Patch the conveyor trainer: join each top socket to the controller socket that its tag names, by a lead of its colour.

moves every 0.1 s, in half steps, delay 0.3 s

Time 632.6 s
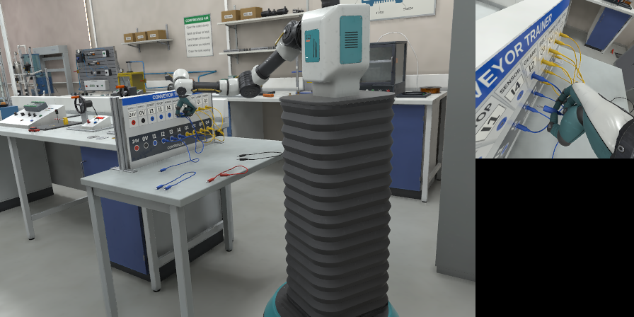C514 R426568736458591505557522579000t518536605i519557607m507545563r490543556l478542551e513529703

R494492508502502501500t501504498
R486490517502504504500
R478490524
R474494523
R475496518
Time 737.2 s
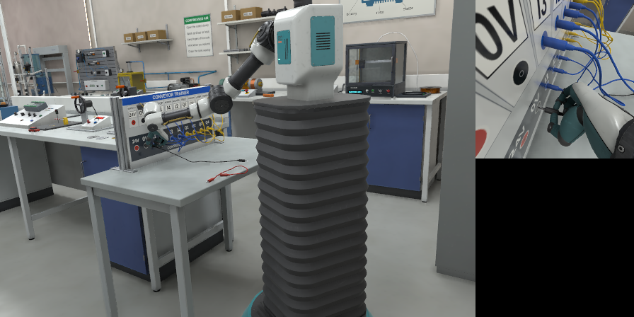C514 R392598709450586513558522578001t517535606i519557608m507545562r490543556l478542551e480540665

R503494500
R500494500
R499494502
R496496502
R496496502
R495496503t502507496i501493497
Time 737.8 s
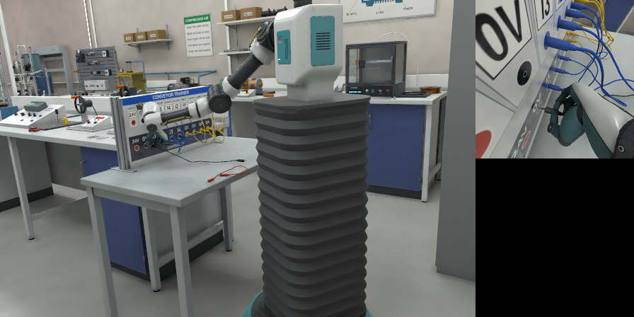C514 R392598709450586513558522578001t517535606i519557608m507545562r490543556l478542551e479540665

R493494505t502509496i501492497
R493494505t503510496i502491496
R496496505t503511495i502490495
Rt503512494i502489494
R499494502t503513493i502488493
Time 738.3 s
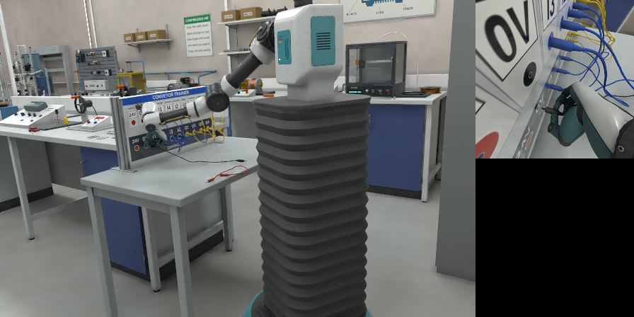C514 R390598710450586513558522578001t517535606i519557608m507545562r490543556l478542551e477538664

hold
hold
Rt501507497i501494497
R502494501t500500501i500499500
R503494500t500498500i500502500
